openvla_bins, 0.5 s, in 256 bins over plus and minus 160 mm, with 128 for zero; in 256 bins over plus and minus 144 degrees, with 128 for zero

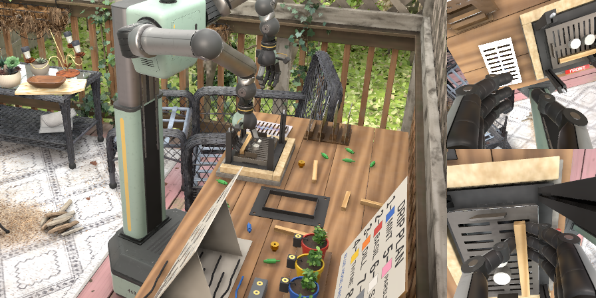R 78 -10 2206, -2 89 46, -96 -14 24, 12, tips 0 -15 144, 23 14 146, 0 14 146, -23 14 146. L 173 -264 2324, -2 88 47, -61 36 -70, 28, tips 0 24 145, 23 -22 147, 0 -22 147, -23 -22 147. Base. Camera 1113, 2 -88 -47

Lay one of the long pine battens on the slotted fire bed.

128 128 128 128 128 128 44 128 121 129 128 134 129 128 132 129 128 134 129 128 128 128 128 128 128 57 128 128 128 128 128 128 128 128 128 128 128 128 128 128 128
